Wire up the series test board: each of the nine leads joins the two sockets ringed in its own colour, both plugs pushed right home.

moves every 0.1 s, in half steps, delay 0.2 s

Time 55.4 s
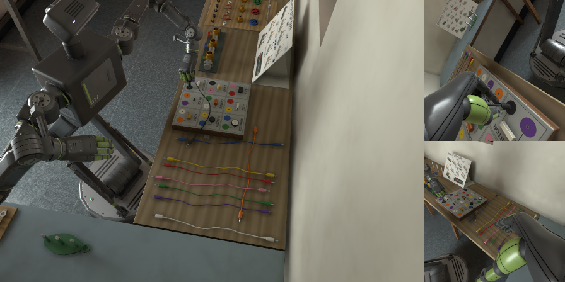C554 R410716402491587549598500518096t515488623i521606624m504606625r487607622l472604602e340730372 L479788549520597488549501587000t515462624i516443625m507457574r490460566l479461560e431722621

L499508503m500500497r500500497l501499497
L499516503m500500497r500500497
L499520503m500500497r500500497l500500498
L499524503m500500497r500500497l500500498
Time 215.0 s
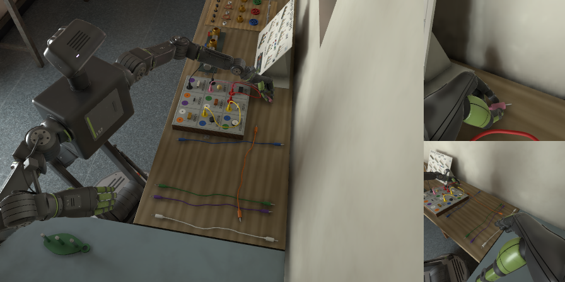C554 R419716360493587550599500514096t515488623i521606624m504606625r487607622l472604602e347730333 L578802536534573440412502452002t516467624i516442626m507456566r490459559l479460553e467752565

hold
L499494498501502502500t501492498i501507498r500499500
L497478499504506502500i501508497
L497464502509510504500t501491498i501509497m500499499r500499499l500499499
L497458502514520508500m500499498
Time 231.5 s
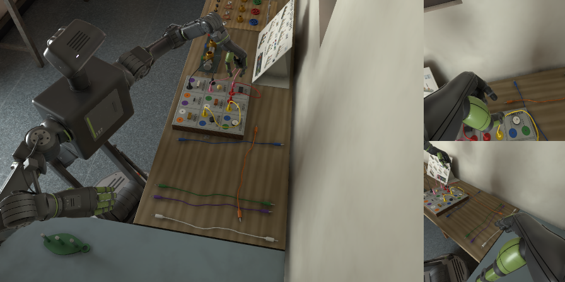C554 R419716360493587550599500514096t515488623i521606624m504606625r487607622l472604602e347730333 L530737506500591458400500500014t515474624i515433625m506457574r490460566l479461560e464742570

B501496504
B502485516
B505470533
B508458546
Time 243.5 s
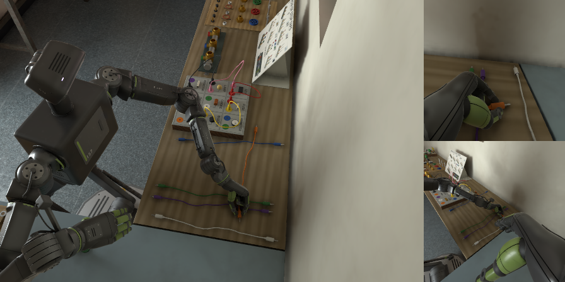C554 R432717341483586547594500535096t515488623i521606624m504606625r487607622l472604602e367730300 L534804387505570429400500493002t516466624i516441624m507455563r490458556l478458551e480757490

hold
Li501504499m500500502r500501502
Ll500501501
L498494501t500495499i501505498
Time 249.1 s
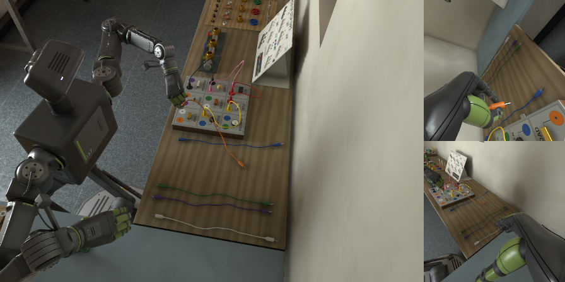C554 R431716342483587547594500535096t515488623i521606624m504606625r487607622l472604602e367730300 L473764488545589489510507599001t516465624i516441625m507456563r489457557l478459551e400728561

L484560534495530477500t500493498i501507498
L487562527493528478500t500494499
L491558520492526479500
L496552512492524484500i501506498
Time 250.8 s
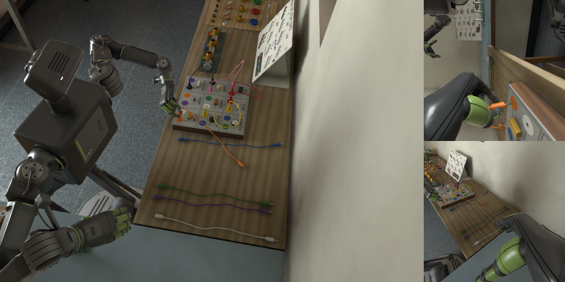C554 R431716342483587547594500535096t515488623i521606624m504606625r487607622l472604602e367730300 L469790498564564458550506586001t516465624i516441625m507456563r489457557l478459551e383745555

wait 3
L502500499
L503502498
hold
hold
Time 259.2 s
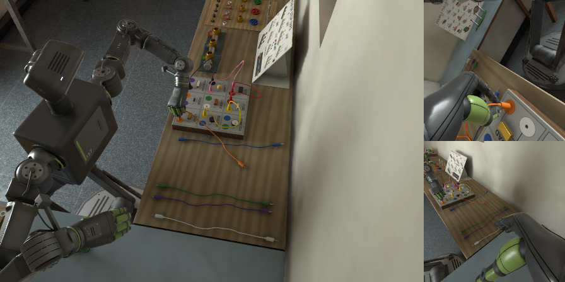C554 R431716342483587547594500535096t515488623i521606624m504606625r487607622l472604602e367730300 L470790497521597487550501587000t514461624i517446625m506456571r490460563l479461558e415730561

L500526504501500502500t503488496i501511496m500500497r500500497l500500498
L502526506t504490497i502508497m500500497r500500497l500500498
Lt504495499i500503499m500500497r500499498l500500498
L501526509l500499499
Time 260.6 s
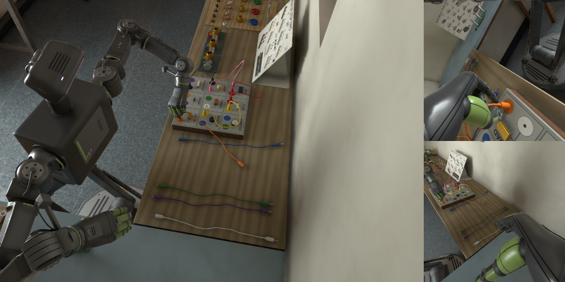C554 R432716342483587547594500535096t515488623i521606624m504606625r487607622l472604602e367730300 L470789498520597488549501587010t515471624i515436625m507457572r490460565l479462558e414730561

L493460500503478508500l500499501
L505462492505470511500
L516468485505466511500
L525476480505466511500
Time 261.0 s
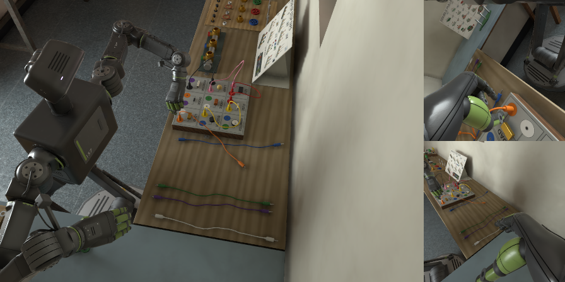C554 R431716342483587547594500535096t515488623i521606624m504606625r487607622l472604602e367730300 L468782498519598490543501590014t515473624i515433626m507457574r490460566l479462559e410731561

L530484476503466512500
L533492474501464513500
L535496473500464512500
L533498474500466512500
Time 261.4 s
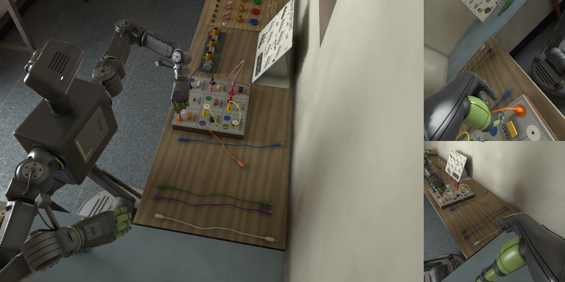C554 R431716342483587547594500535096t515488623i521606624m504606625r487607622l472604602e367730300 L472777495511599497518501598014t515474624i515433626m507456574r490460566l479461560e414729561

L532498475500466512500
L532500475499464510500
L533502474499464510500
L533502474498464511500
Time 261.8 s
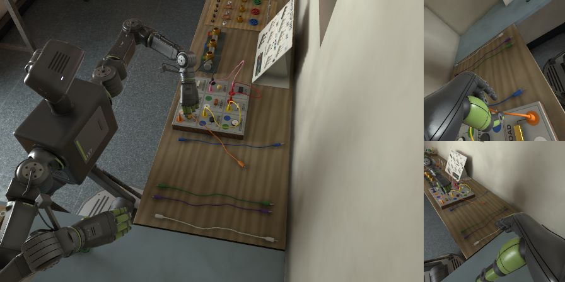C554 R432716342483587547594500535096t515488623i521606624m504606625r487607622l472604602e367730300 L480777489502600499491501600014t515474624i515433626m507456574r490460566l479461560e422728560

L532502475496466512500
L531504478496466512500
L533504477495464510500
L530504476494464509500
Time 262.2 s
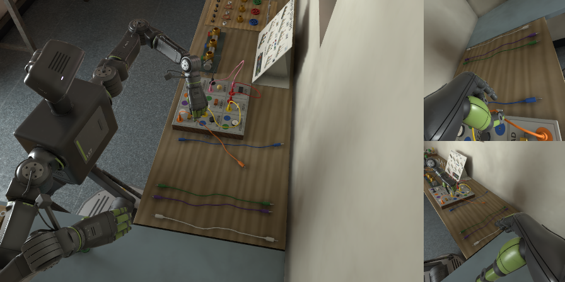C554 R432716342483587547594500535096t515488623i521606624m504606625r487607622l472604602e367730300 L487777484493600497465500594014t515474624i515433626m507456574r490460566l479461560e429727558

L530504476494466509500
L531504478494466509500
L531506478492464510500
L531506478491464508500
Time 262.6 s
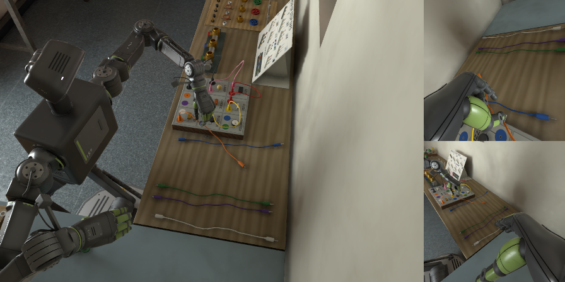C554 R432716342483587547594500535096t515488623i521606624m504606625r487607622l472604602e367730300 L494778478486599490441500581014t515474624i515433626m507456574r490460566l479461560e435727556

L529506479491466508500
L528506477490466506500
L528506477490464506500
L528508477490464506500
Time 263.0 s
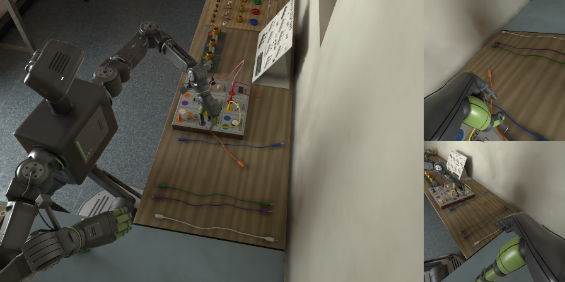C554 R432716342483587547594500535096t515488623i521606624m504606625r487607622l472604602e367730300 L501780473484596479422500563014t515474624i515433626m507456574r490460566l479461560e440727554

L529508479489464505500
L529508479489464505500
L527508478488466503500
L525510480488466503500
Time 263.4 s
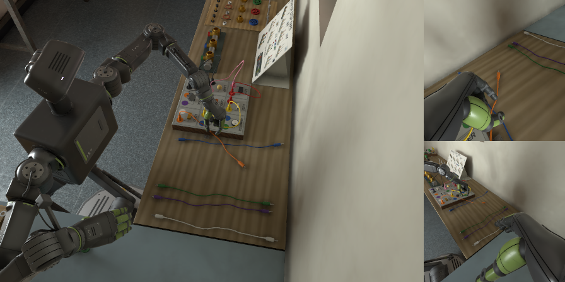C554 R432716342483587547594500535096t515488623i521606624m504606625r487607622l472604602e367730300 L508782468486594467408500539014t515474624i515433626m507456574r490460566l479461560e445728552

L526510477488464503500
L527512478487464501500e527504483
L525512480488464500500e528502480
L525512480487464499500
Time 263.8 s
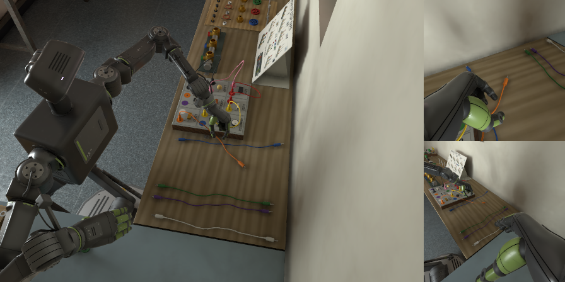C554 R432716342483587547594500535096t515488623i521606624m504606625r487607622l472604602e367730300 L515785462495589455401500511014t515474624i515433626m507456574r490460566l479461560e451729548

L524516478487464499500
L522518479487464499500
L522518479486464497500
L522518479488464496500
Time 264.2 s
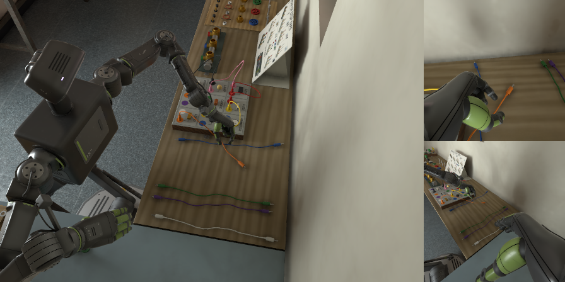C554 R432716342483587547594500535096t515488623i521606624m504606625r487607622l472604602e367730300 L522788457509585447401500484014t515474624i515433626m507456574r490460566l479461560e458732543

L520520480488464496500
L519524481488464496500
L519526481490464495500e533528458
L517526482489464493500e532528454
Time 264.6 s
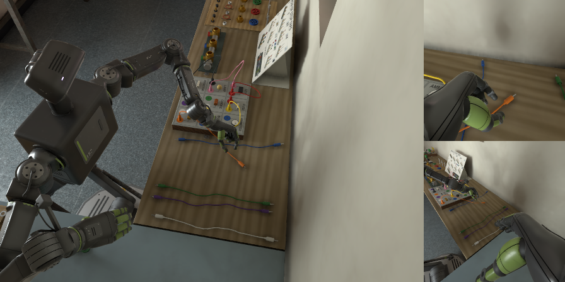C554 R432716342483587547594500535096t515488623i521606624m504606625r487607622l472604602e367730300 L527792453523580445408500461014t515474624i515433626m507456574r490460566l479461560e463737538

L515528483489466493500
L510526486491470494500
L507522489494474494500
L503516493495482496500
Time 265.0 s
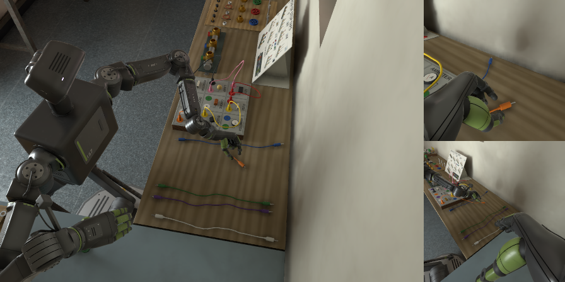C554 R432717342483586547594500535096t515488623i521606624m504606625r487607622l472604602e367730300 L532798449541574447421500438014t515474624i515433626m507456574r490460566l479461560e469744528

hold
hold
hold
hold
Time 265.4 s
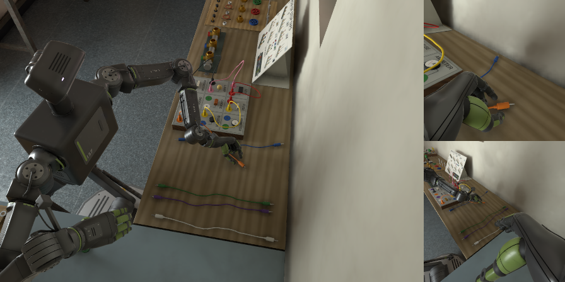C554 R432717342483586547594500535096t515488623i521606624m504606625r487607622l472604602e367730300 L534802447551571450430499428014t515474624i515433626m507456574r490460566l479461560e472749522

hold
hold
L499498503
L498498504
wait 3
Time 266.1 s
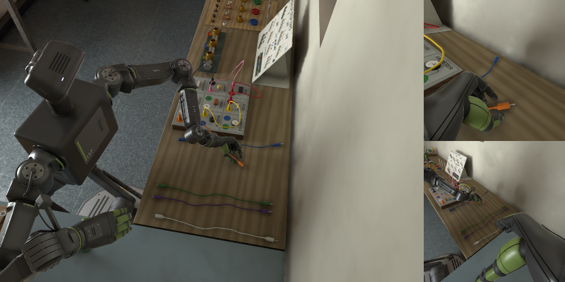C554 R432717342483586547594500535096t515488623i521606624m504606625r487607622l472604602e367730300 L534802447550571450430499428014t515474624i515433626m507456574r490460566l479461560e472749523

L507504496500502500500
L516512492500506500500
L519518488500510500500
L516520492502510499500
L510518496
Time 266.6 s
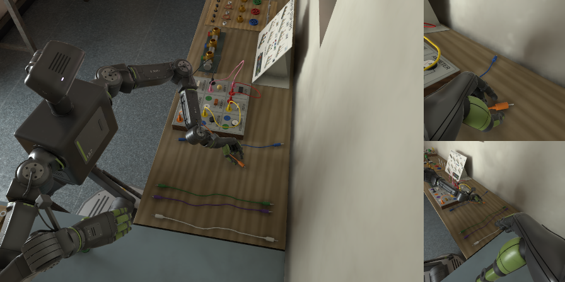C554 R432716342483586547594500535096t515488623i521606624m504606625r487607622l472604602e367730300 L535803446549571449429499430014t515474624i515433626m507456574r490460566l479461560e472749522

L502514499499502498500
L498508501
hold
Lt498500500
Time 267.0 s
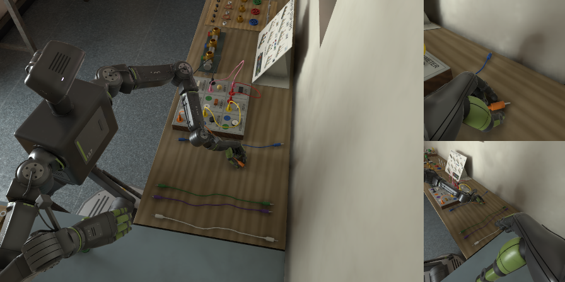C554 R432716342483586547594500535096t515488623i521606624m504606625r487607622l472604602e367730300 L538807445548570447426501433014t516473624i516433626m507456574r490460566l479461560e472751521

Li499501500
Lt498495500i499505500
L499506498
L499504498t499495500i500506500
Lt499495500i501508500
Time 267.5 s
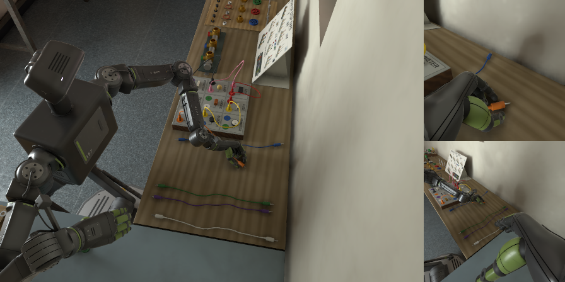C554 R431716342483586547594500535096t515488623i521606624m504606625r487607622l472604602e367730300 L538807445548570447426501433013t516473625i515433626m507456574r490460566l479461560e472751521

Lt499495500i501508499
Lt499495500i501509499
Lt499499499i500504499
Lt499496498i501507498m500500499r500500499l500500499
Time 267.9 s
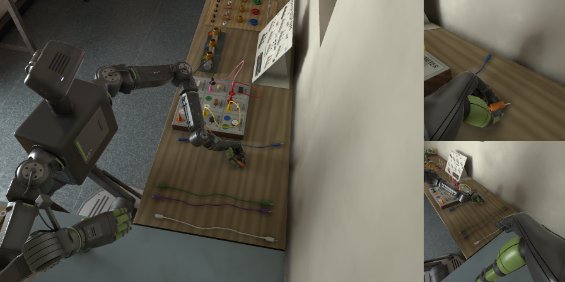C554 R432717342483586547594500535096t515488623i521606624m504606625r487607622l472604602e367730300 L538807445548570447426501433004t516467625i516440626m507456574r490460566l479461560e472751520

Lt499491497i501511496m500500497r500500497l500500498
L497502499t500487496i502513495l501500497
L497498499i502512496m500500497r500500497
L498492501m500500497r500500497l501500497
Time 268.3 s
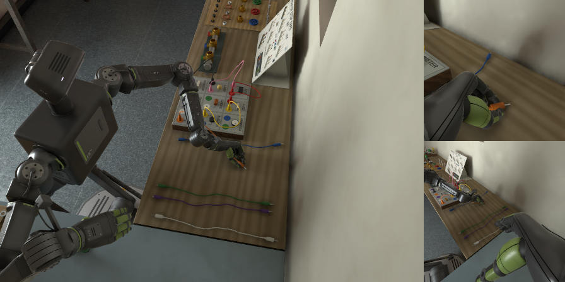C554 R432717342483586547594500535096t515488623i521606624m504606625r487607622l472604602e367730300 L538807444548570447426501433002t516467624i516443626m507456572r490460564l479461558e472751520

L498484501t500489497m500500497e504486500
L498474501t500492498i501508497m500500497r499500497l500500498
L497474502t500495498i501505498m500500497r499500497l500499498
L499482503m500500497r500499498
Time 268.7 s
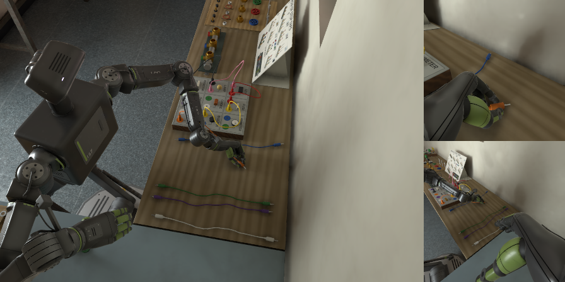C554 R432717342483586547594500535096t515488623i521606624m504606625r487607622l472604602e367730300 L538805444548570447425500433002t516466624i516443626m507456569r491460561l480461555e473750520

L499492503m500500499l500499499
Lt500494499l500499500
hold
L498496501t501493498i501507498r499499500
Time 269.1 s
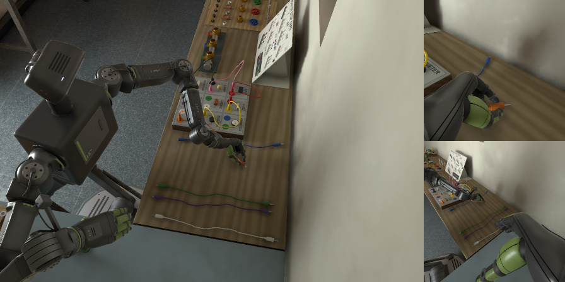C554 R432716342483586547594500535096t515488623i521606624m504606625r487607622l472604602e367730300 L538802444548570447426500433003t516467624i516442626m507456566r490459559l479460553e473748521

L498480504501504502500t501491498i501508498
L497462507505510504500m500499499r500499499l500500499
L496446512510520508500m500499498r500499498
L494440516514528510500i501509497
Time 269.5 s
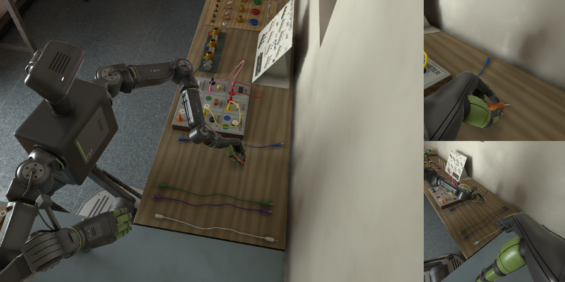C554 R432717342483586547594500535096t515488623i521606624m504606625r487607622l472604602e367730300 L538799445546571447424500435002t515466624i516442626m507456566r490458559l478459553e472745523

L493436519515532509500i501510497
L490438518517532508500t502492498i501509497l500499499
L487442525517530508500e483452530
L483448530519530507500
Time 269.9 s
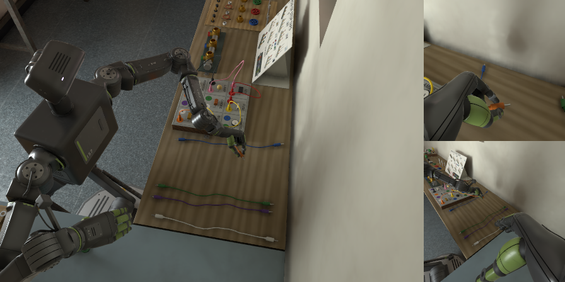C554 R432716342483586547594500535096t515488623i521606624m504606625r487607622l472604602e367730300 L536789447532579447414500450002t515466625i516442626m507455564r490458557l478459552e470738529

L480452536519532507500
L475458539519532504500
L473464543518532503500
L471468544518532503500
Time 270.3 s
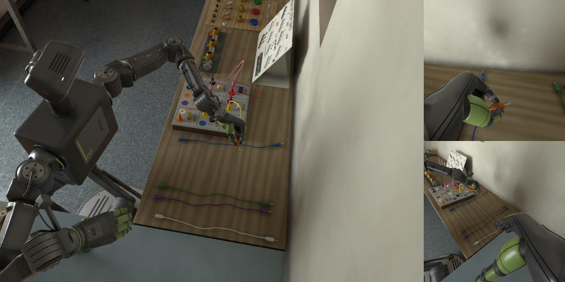C554 R432717342483586547594500535096t515488623i521606624m504606625r487607622l472604602e367730300 L531777455513588454403500474003t516466625i516443626m507455564r490458557l478458551e463728538

L471468544520532502500
L471470544521532499500
L469472545521532499500
L468474546521532499500
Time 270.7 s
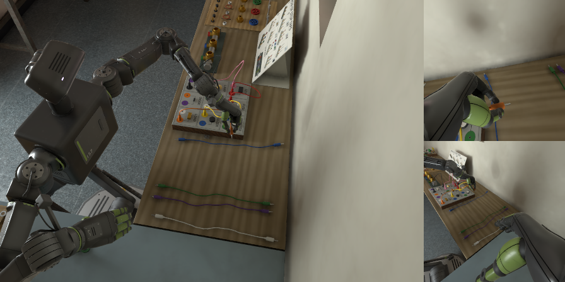C554 R432716342483586547594500535096t515488623i521606624m504606625r487607622l472604602e367730300 L525770465502594465400501498003t516466625i516443626m507455564r490458557l478458551e455725545

L468476546519532497500
L466478547518532495500
L466476547517532494500
L466478547519532493500
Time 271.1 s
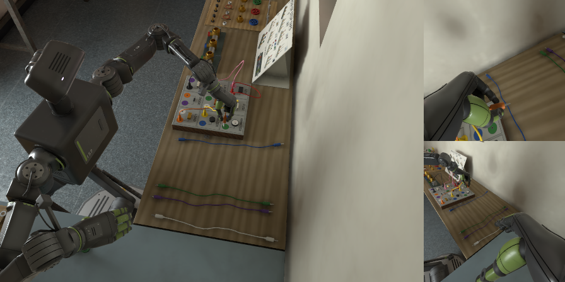C554 R432716342483586547594500535096t515488623i521606624m504606625r487607622l472604602e367730300 L518766474497597478402502519003t516466625i516443626m507455564r490458557l478458551e449725550

L465480546518532491500
L465480546518530491500
L465480546517530489500
L466482547515532490500
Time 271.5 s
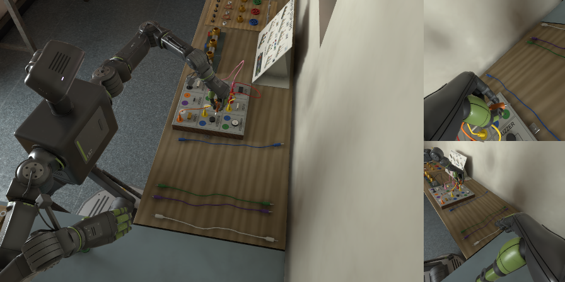C554 R432716342483586547594500535096t515488623i521606624m504606625r487607622l472604602e367730300 L511761484499600492409503542003t516466625i516443626m507455564r490458557l478458551e439726555

L464482549514532489500
L464484549513532487500
L463488550513532487500t499491497i501509497e444518512
L463492550513532487500e439524512
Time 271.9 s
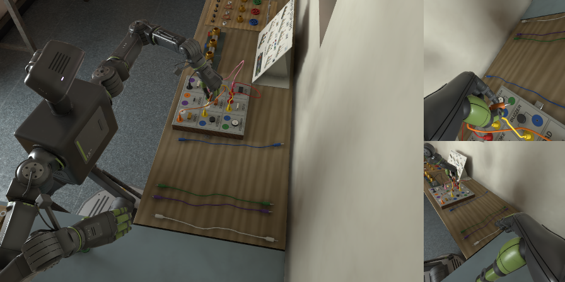C554 R432716342483586547594500535096t515488623i521606624m504606625r487607622l472604602e367730300 L504757495507600503422504563003t516466625i516443626m507455564r490458557l478458551e428728559

L463496550512532485500e437524509
L463500550511532484500e435524506
L464504551511530484500e431526503
L464508551508530483500e432528498
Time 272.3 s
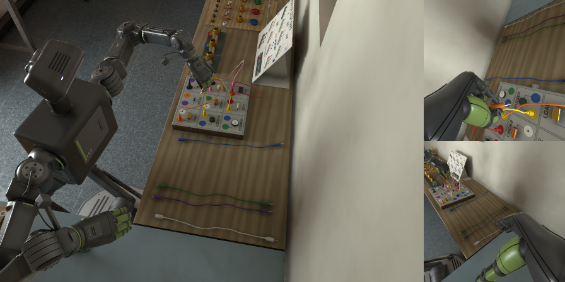C554 R432716342483587547594500535096t515488623i521606624m504606625r487607622l472604602e367730300 L495756507522597510442505582002t515466624i516443626m507455564r490458557l478458551e411734561

L464516551508532483500e435532494
L465522550508532483500
L468528546505532482500
L470532543503532482500
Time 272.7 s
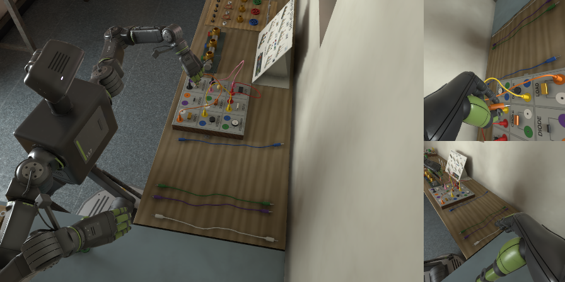C554 R431716342483587547594500535096t515488623i521606624m504606625r487607622l472604602e367730300 L488758517535593509461505592002t514466624i516443626m507455564r490458557l478458551e399739560

L473540540503532482500
L474544538503532482500
L476548534501532483500e474542481
L481552531500532481500e483542480
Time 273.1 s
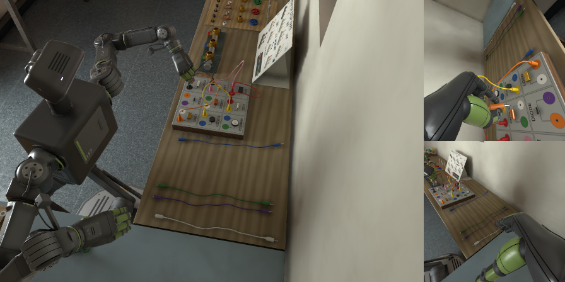C554 R431716342483587547594500535096t515488623i521606624m504606625r487607622l472604602e367730300 L482765526550587502485507599002t514466624i516443626m507455564r490458557l478458551e388746557

L484554527500532481500e489536483
L486556523498532482500e496532486
L488554519497530483500
L491548515496526486500
